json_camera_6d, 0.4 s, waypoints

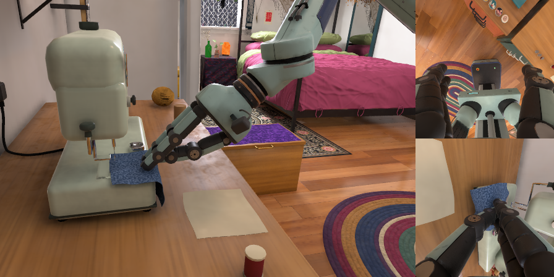R -71 44 555, -75 66 9, -64 -67 -38, 0, tips 0 24 174, 15 28 192, -15 26 191. L 440 -9 -75, -4 93 36, -87 -21 46, 152, tips 0 92 177, 15 -91 178, -15 -91 178. Camera 320, 4 -93 -36
{"right": {"position": [-0.071, 0.044, 0.555], "rotation": [0.192, 0.344, -0.919, -0.636, -0.670, -0.384], "gripper": 0.000, "thumb": [0.000, 0.024, 0.174], "index": [0.015, 0.028, 0.192], "middle": [-0.015, 0.026, 0.191]}, "left": {"position": [0.440, -0.009, -0.075], "rotation": [-0.500, 0.291, -0.816, -0.865, -0.211, 0.455], "gripper": 0.152, "thumb": [0.000, 0.092, 0.177], "index": [0.015, -0.091, 0.178], "middle": [-0.015, -0.091, 0.178]}}

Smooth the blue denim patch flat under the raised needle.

{"right": {"position": [-0.093, 0.047, 0.551], "rotation": [0.192, 0.343, -0.920, -0.641, -0.666, -0.382], "gripper": 0.000, "thumb": [0.000, 0.049, 0.156], "index": [0.015, 0.014, 0.190], "middle": [-0.015, 0.008, 0.189]}, "left": {"position": [0.439, -0.008, -0.076], "rotation": [-0.499, 0.291, -0.816, -0.865, -0.212, 0.454], "gripper": 0.152, "thumb": [0.000, 0.092, 0.177], "index": [0.015, -0.091, 0.178], "middle": [-0.015, -0.091, 0.178]}}
